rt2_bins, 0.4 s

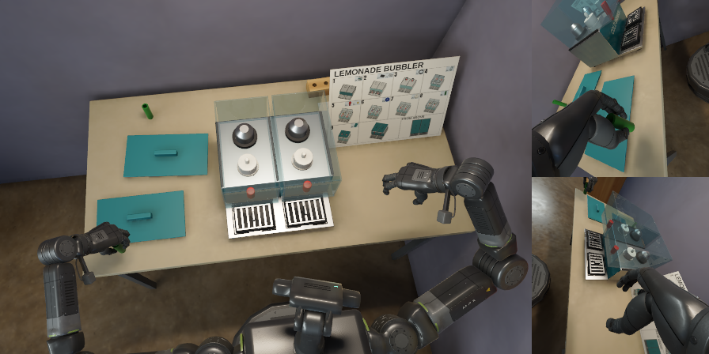R 436 -311 303, -4 -6 -100, 58 82 -7, 62, tips 15 8 125, 24 85 126, 7 85 125, -10 40 66, -22 39 59. L 434 505 103, -3 4 -100, -55 83 5, 14, tips 15 -33 124, 23 -62 125, 6 -62 125, -10 -43 56, -22 -42 51. Base. Camera 128 99 1343, 36 -5 -93, -12 -99 1

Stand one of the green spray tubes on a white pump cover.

0 128 128 128 128 128 128 89 128 128 128 128 128 128 128 128 128 128 128 128 128 128 128 154 71 173 127 129 147 255 128 128 128 128 128 128 128 128 128 128 128 128 128 128 128 128 128 128
